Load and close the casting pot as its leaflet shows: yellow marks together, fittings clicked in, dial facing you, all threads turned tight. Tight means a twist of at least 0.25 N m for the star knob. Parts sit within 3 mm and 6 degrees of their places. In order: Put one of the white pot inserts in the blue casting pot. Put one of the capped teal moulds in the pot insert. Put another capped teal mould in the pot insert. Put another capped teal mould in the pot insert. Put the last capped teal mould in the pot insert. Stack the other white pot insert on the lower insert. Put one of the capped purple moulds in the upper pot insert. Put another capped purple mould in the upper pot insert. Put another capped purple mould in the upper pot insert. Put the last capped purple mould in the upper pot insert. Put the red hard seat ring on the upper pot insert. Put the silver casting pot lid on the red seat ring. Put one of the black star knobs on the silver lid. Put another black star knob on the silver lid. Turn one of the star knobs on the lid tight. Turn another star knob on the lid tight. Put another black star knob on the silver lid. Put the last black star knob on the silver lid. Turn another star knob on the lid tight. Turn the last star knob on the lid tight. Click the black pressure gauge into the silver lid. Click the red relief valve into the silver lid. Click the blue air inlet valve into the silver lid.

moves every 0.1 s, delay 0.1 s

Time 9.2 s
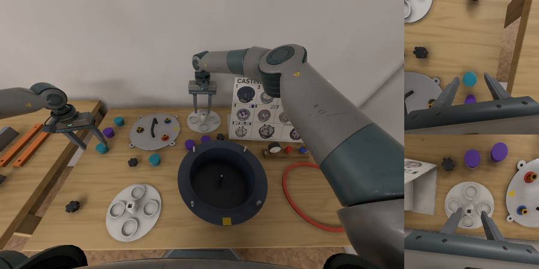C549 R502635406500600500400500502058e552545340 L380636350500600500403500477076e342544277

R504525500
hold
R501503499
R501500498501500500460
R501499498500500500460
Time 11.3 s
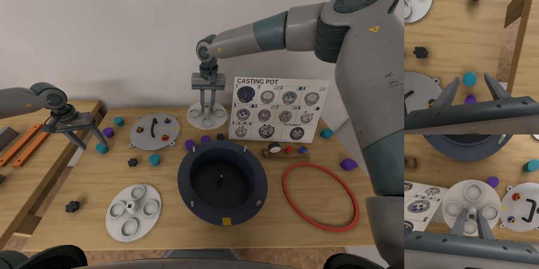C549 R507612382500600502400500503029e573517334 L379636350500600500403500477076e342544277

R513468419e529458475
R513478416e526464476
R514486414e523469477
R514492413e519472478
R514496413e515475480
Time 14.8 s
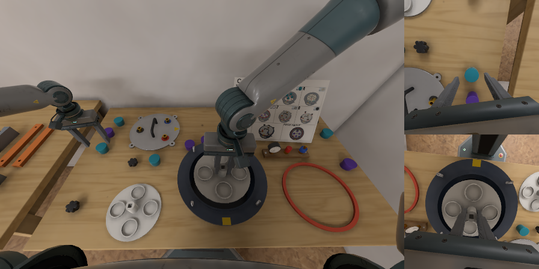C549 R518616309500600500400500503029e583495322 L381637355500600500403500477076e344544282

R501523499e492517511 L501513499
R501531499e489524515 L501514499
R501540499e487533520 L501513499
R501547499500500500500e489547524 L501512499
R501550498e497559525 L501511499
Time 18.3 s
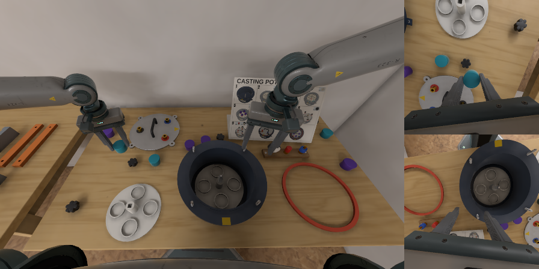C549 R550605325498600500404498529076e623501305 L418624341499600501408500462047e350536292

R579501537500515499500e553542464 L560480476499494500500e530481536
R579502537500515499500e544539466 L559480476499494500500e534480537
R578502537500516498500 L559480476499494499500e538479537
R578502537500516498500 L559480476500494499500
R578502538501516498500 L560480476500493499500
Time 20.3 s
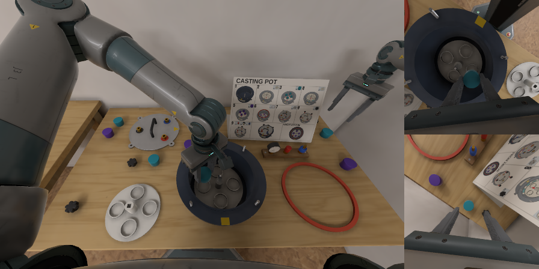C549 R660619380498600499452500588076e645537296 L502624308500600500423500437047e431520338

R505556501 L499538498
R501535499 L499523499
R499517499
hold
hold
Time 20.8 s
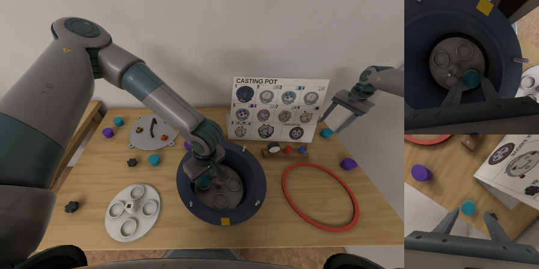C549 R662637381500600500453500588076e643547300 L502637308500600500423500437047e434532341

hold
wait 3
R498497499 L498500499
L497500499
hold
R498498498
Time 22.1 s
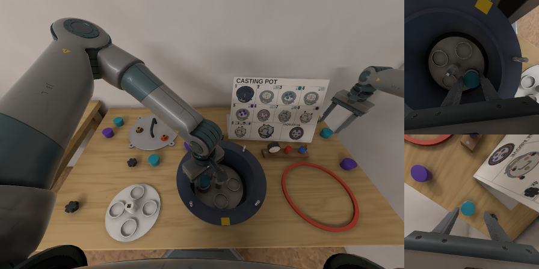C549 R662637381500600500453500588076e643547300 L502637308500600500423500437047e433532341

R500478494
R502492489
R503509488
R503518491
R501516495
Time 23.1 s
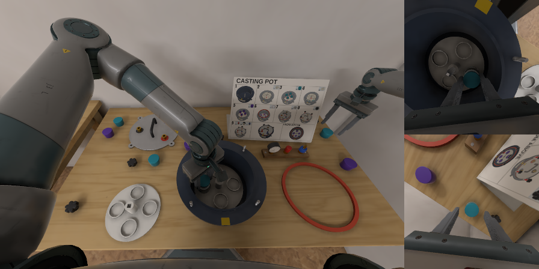C549 R663637378500600500453500588076e646546296 L502637308500600500423500437047e433532341

R499509499e495505508 L500506498
R499519499e494510509 L500513497
R499526499e493514511 L500517497
R499526499 L500516498
R499517500
L499505499
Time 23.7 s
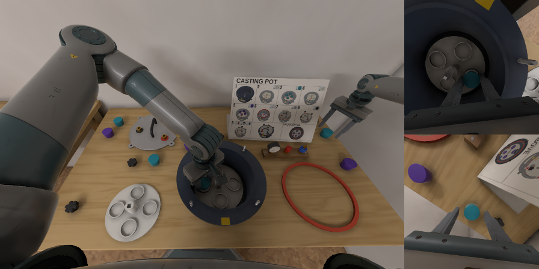C549 R663644378500600500453500588076e645549298 L502641308500600500423500437047e434536342

R499501499
R499499498500500500460 L499500499500500500510
R499499498500500500460
R499499499500500500460 L499500499
R499498499500500500490
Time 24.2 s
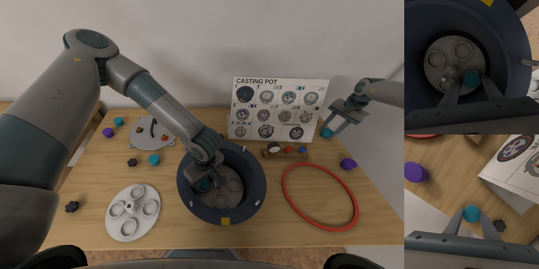C549 R663647378500600500453500588048e644551299 L502643308500600500423500437057e435537342

R499498499500500500490
R499498499500500500490
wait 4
R498483499 L499481499
R497467498 L499462499
R494444497500499500500 L499440499e489451490
R489429494500498500500 L497428500
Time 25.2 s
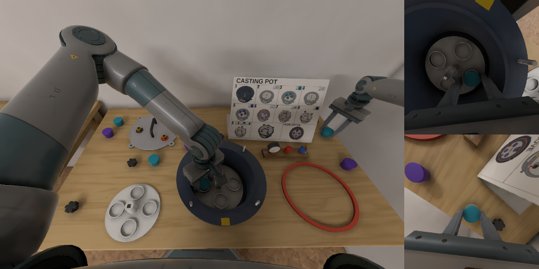C549 R662643378500600500453500588048e645549298 L502639307500600500423500437057e434534341

R483421492 L490424506
R476420489500498500500 L479428515
R464428485499498500500e505464483 L463442527500499500500
R451439481499498500500 L449458538
R438456476499498500500 L439475545e422497475
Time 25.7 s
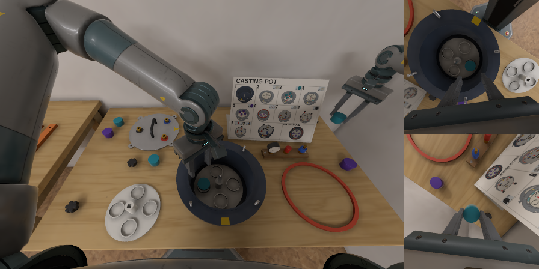C549 R656615375500600501450499587048e649535290 L497611312500600500423500437057e420514335

R428471473499498501500 L435487549500499500518e424506474
R423484470499498501500 L434498550500499501500e431514475
R421492469499498501500 L434506550500498501500e437520475
R420496469499498501500 L433512550e444524476
R419497469499498501500 L433515550e450524476
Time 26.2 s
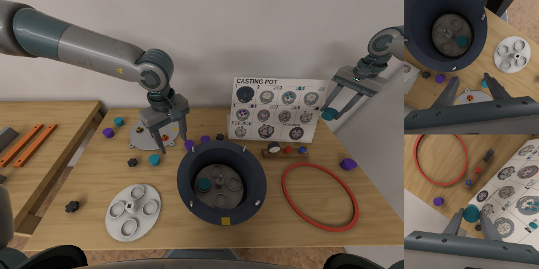C549 R630603366501600501448500586048e652527283 L473606331500600500424500436075e391515324

R418496469499497501500 L433517550501499501500e455524477
R418496469 L433517550501499501500e462523479
R418496468500498501500 L434517550e468521481
R418497469500498501500 L434517550501498501500e473520483
R418497469499498502500 L434517550e478520486
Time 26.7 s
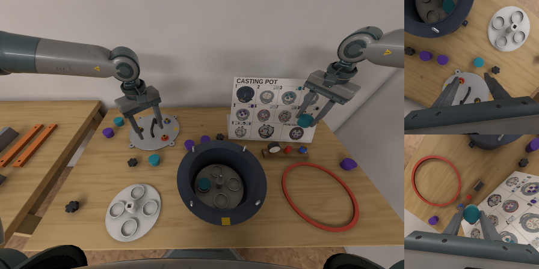C549 R598601354501600500445500584048e649522286 L447612351500600499425500434075e372525315

R419497469499498502500 L434517550e484518490
R419497469499498501500 L434517550501499501500
R419498468499498501500 L434517551
R419498468499497501500e452480541 L434517551501499501500
R419499468e446479542 L434517551501498501500
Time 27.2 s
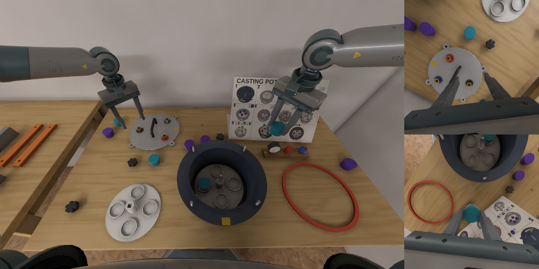C549 R567600342501600501443500582048e637515298 L421618371500600499426500433075e365532310

R419500468499497501500e440479542 L434517550
R419503468e435483542 L435518550
R420510469e430489542 L439522548
R424521470500499501500e428498542 L444526544
R437539475e434513541 L458530533
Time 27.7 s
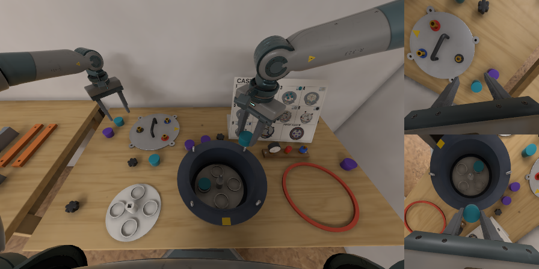C549 R536601330502600500441501581048e614506315 L395626391501600499427500432075e367539313

R453556481e445529539 L473532522
R473570488499499502500e461543534 L488524511
R487576493e474551529 L496513505
R495569496
R498556497
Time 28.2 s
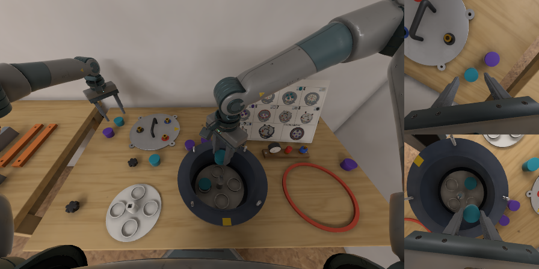C549 R518622324501600500440501580048e593515329 L384637400500600499427500432075e373547318

R499535497
R500518498
hold
hold
hold
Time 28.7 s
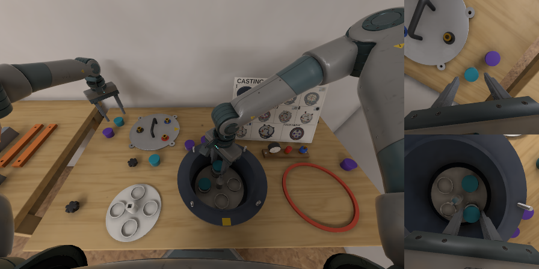C549 R517637323500600500440500580048e590527333 L384637400500600500427500432075e373547318

hold
hold
hold
R502500499 L503498498
hold
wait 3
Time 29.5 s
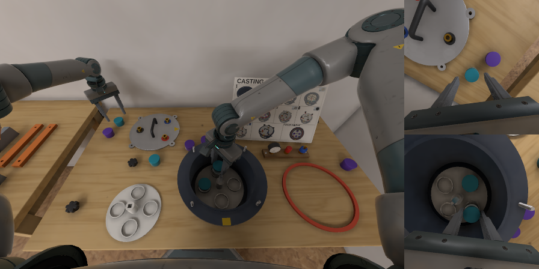C549 R517637323500600500440500580048e590527333 L384637400500600500427500432075e372547318

R500505499 L501503499
R499511498 L501508498500499500500
R499515498 L502514498
R500514499 L502516498
R502509499 L501517498
R505504500 L501515498
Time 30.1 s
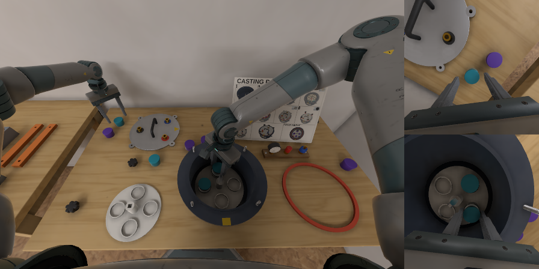C549 R517641323500600500440500580048e589530334 L384641400500600500428500431075e373549319

R504502499 L501512499
R503502499 L501509499
R501502499 L501506499
hold
hold
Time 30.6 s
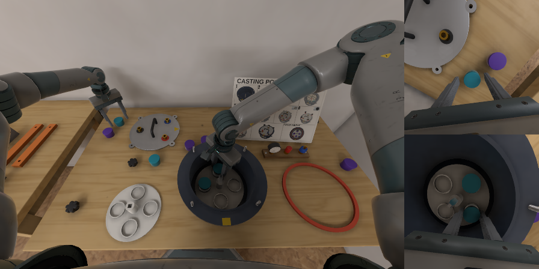C549 R518643323500600500440500580048e590532334 L384646400500600500427500431075e374552319

R500500499500500500510 L501498499500500500460
L501498499500500500460
L501498499500500500460
L501499499500500500460
L501499499500500500490
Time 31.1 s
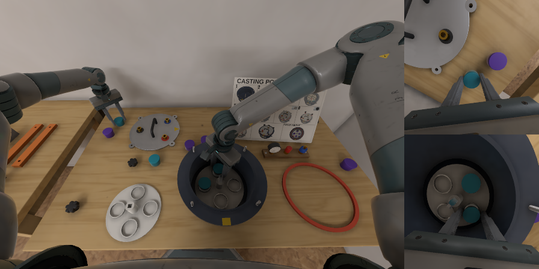C549 R518643323500600500440500580058e590532334 L384646400500600500427500431047e374552319

L501499499500500500490
L501499499500500500490
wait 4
R501481499e501484496 L504485496
R501462499e504468491 L510471491
R501439499 L524459480
R503427498 L539458467
R516425497 L553463457e484472483
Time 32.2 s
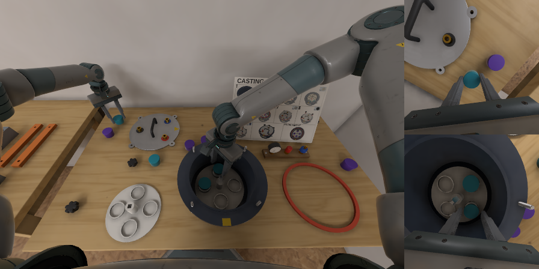C549 R518634323500600500440500580058e591524332 L387640398500600500428500431047e371548317

R532431498 L560469451e488474486
R553446498 L564474448e492476489
R569462498 L566476446
R579476497e580499449 L567476446
R584485496e580508444 L567477446
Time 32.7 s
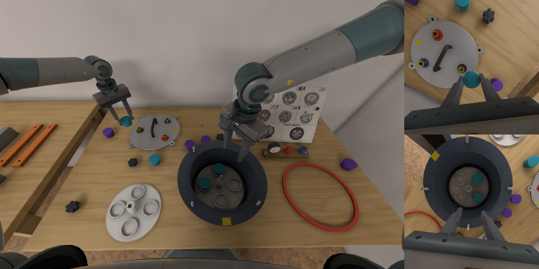C549 R531609323500600500440500580058e610509318 L409628381499600501428500431047e365537311

R585490496e577515439 L567477446
R585493497e574521435 L566477446
R586496497e568527432 L566477446
R586497497e562531430 L567477446
R586499497e554534430 L567478446
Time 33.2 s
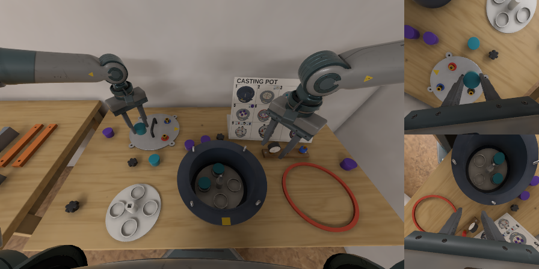C549 R564604322499600500440500580058e641514293 L435619360500600501428500431047e368530312

R583502497e548543433 L567479446
R572509497e536546446 L566480445
R558515497e525539459 L566481445
R537514498 L566483445
L567486445e563477528
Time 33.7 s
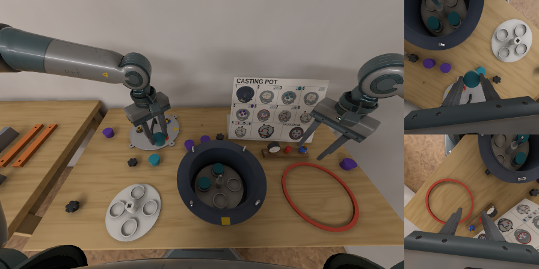C549 R594606322499600500440499580058e659531268 L461611339499600501428500431047e381521321

L567490445e571478527
L567493445
L568496444
R500499499 L568498444
L568501444e594489513
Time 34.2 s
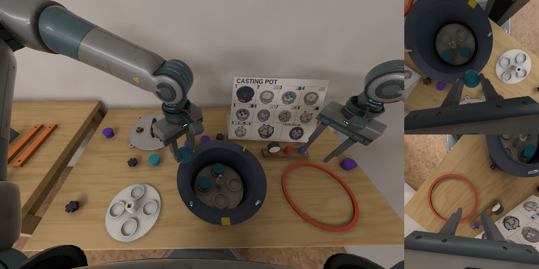C549 R599608322500600500440500580058e661533264 L488607318499600500428500431047e409512331

L567506445
L561519449
L552535457
L534555471
L518568484e547549511
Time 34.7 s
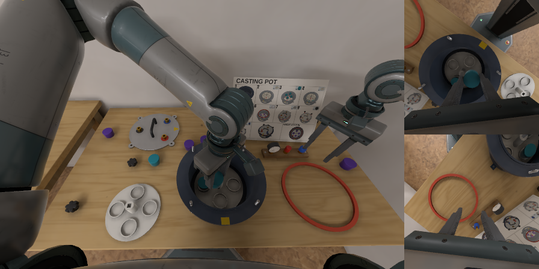C549 R599608322500600500440500580058e661533265 L513611298499600500427499431047e445510335

L506567493
L501557497
L500536498
hold
hold
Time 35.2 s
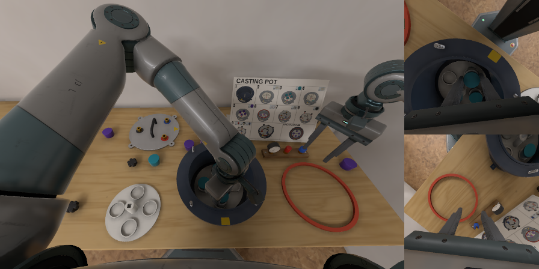C549 R599608322500600500440500580058e661533265 L517635293500600499427499431047e458527339

hold
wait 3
R498499499 L498500499
R497498499
L497500499
hold
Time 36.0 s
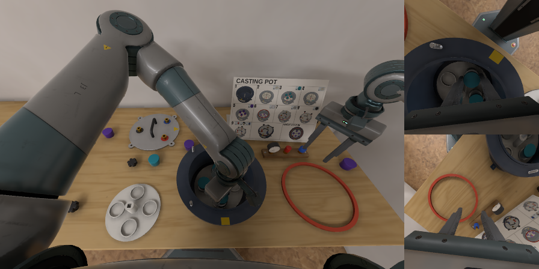C549 R598608322500600500440500580058e661533265 L517637294500600500427500431047e458529340

hold
hold
hold
L500505500
L501510500
L501514500
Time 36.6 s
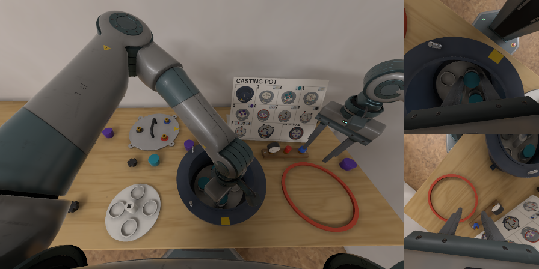C549 R598608322500600500440500580058e660533265 L517638294500600500428500431047e458529340

L500513499501500500511
L499509499
R499499499
hold
hold
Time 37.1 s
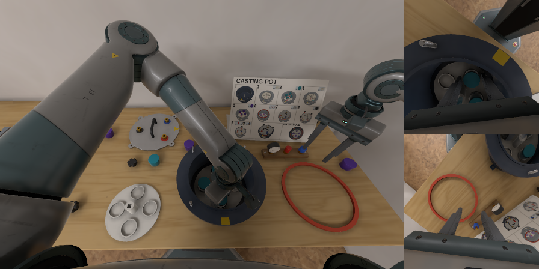C549 R598608322500600500440500580058e660533265 L517642294500600500427500431058e460533340

hold
R507499506 L499482499e496484498
R515499514500499500500 L499462499e491468495
R525500523 L500440499e485451491
R531500529501498500518 L497429501e478446488
R535500534501497500500 L486429511e459449489
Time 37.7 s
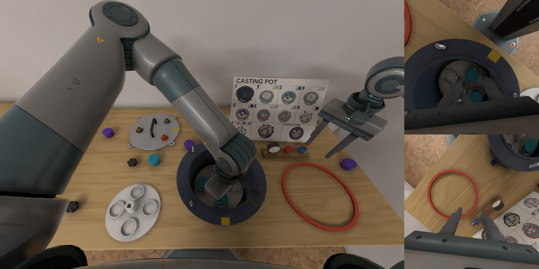C549 R603608326500600499439500579058e661533265 L517630294500600500428500431058e458525339

R538500537501497499500 L472436524e440458491
R539500538501497499500 L457451538e422474493
R539500538500497499500 L447465548499500500518e413487493
R539500538501497499500 L441477553e410498491
R540500538501497499500 L439484555e413504487
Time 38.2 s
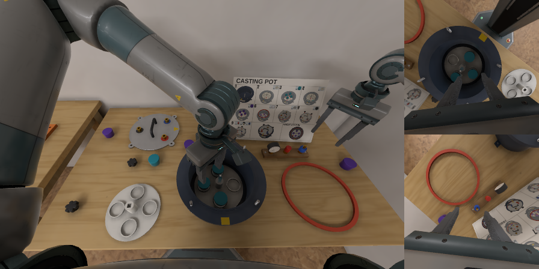C549 R619609341499600499436500577076e660534267 L504608306500600500427500431075e435509335

R540501537501497499500 L438489556e419509484
R540501537 L438493556e425511481
R540501537501497499500 L438500556
R539501537 L438508556
R538503536501497499500 L439516555
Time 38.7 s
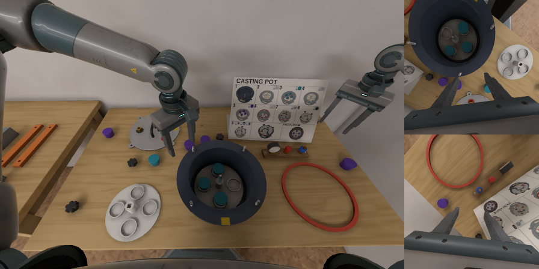C549 R635610357499600500433500574076e657533274 L481605329501600499427500431076e401512328

R534506534 L440521555
R528510527 L440525554e462527486
R520513520 L441526554e466525486
R512510511 L441527553e472524488
L441527553e476525490
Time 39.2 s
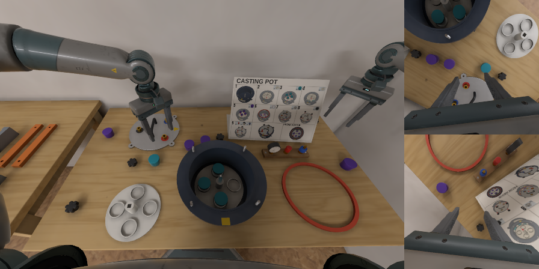C549 R648613368500600500431500573076e653534283 L457614351500600499427500431076e382523321

L441530553e481526493
L444532551e486527496
L453535542e493525500
L465535532
L480526519
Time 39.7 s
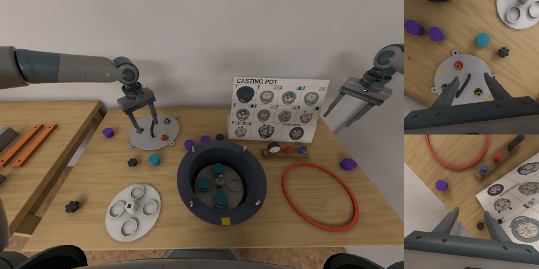C549 R649614369500600500431500573076e653534284 L436627371500600499427499431076e374533318

hold
hold
hold
hold
hold
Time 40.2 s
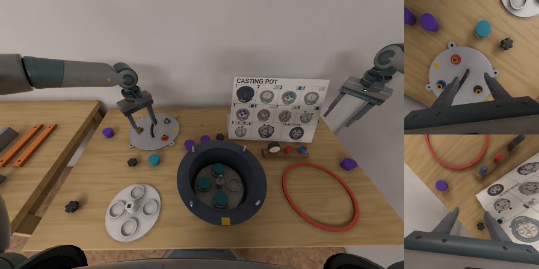C549 R648614369500600500431500573076e653534284 L432632374500600500427500431076e373537319

hold
B499500500
L499499499 B492497500
B479492500
B464486500
B453481499
B446478499
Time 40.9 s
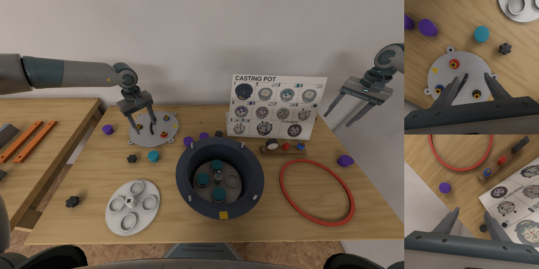C549 R649614368500600500431501573076e654534282 L433632373500600499427500431076e374536316

B445478500
B450480500
B460484500
B473489500
B487495500
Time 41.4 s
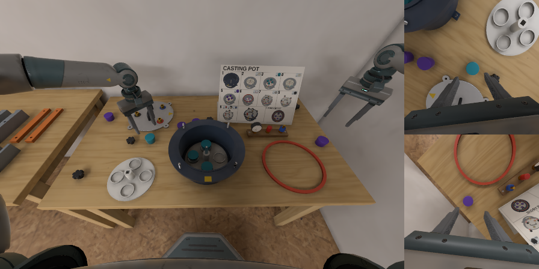C549 R648614370500600501431500573076e652535286 L432631375500600500428500431076e373537320

hold
hold
hold
hold
hold
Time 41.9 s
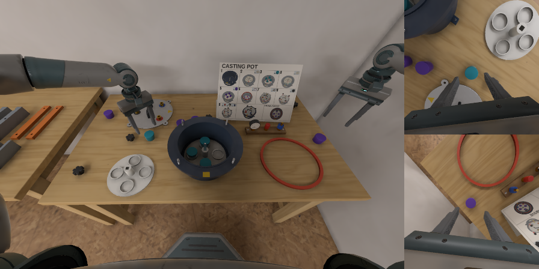C549 R648614369500600500431500573076e653534284 L432632374500600499428500431076e374537318

hold
hold
hold
L500509499
L501519497
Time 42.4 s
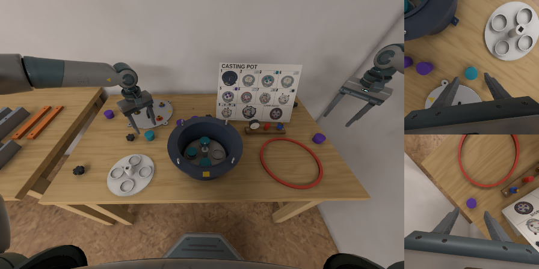C549 R648614369500600500431500573076e653534284 L432632374500600500428500431076e373537319

L501529497
L501532497
L500531498
L500526499
L500517499
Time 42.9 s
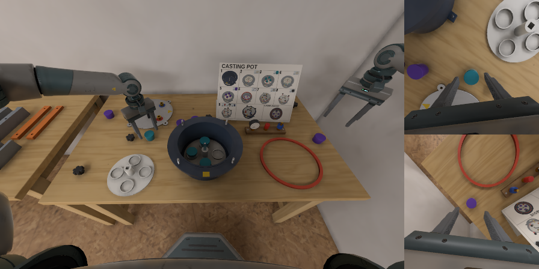C549 R648614369500600500431500573076e653534284 L433642374500600500428500431076e374542320

L500508499
hold
L499500499500500500460
L499499499500500500460
L499499499500500500460
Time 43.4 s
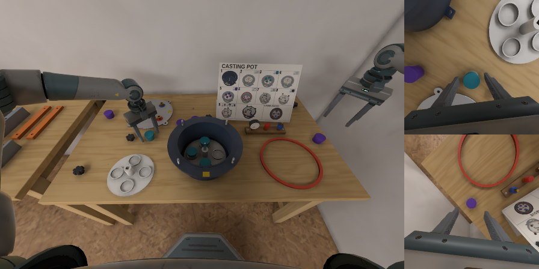C549 R648614369500600500431500573076e653534284 L433646374500600500427500431065e375545321

L499499499500500500490
L499499499500500500490
L499499499500500499490
hold
hold
hold
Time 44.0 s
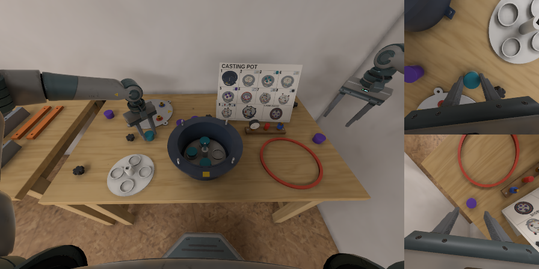C549 R648614369500600500431500573076e653534284 L433646374500600500427500431047e375545321

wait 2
R500507498 L502484498
R500516498 L507467497e503480500
R500529498 L519447493
R500536498 L531437489
R500541498 L543433485
